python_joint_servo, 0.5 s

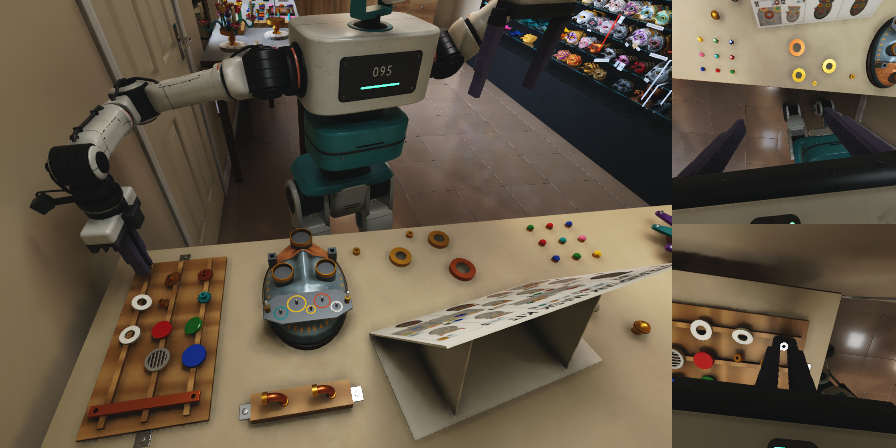R joints 122 115 -116 104 79 -97 96, 252 -591 52, 0 0 -100, -97 24 0, 12. L joints 154 38 -113 103 -39 100 -121, 332 170 380, 0 0 -100, 0 -100 0, 128. Torso joints 382. Base. Camera 791 -383 610, -65 29 -70, 38 93 4
right.servo_j([2.121, 1.999, -2.016, 1.823, 1.373, -1.685, 1.676])
right.gripper.move(0.012)
left.servo_j([2.684, 0.657, -1.971, 1.794, -0.680, 1.737, -2.108])
left.gripper.move(0.128)
torso.move(0.382)
base.move(0.000, 0.000, 0.000)

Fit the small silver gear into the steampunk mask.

right.servo_j([2.193, 1.787, -2.056, 1.946, 1.499, -1.737, 1.997])
right.gripper.move(0.008)
left.servo_j([2.683, 0.658, -1.972, 1.796, -0.681, 1.736, -2.108])
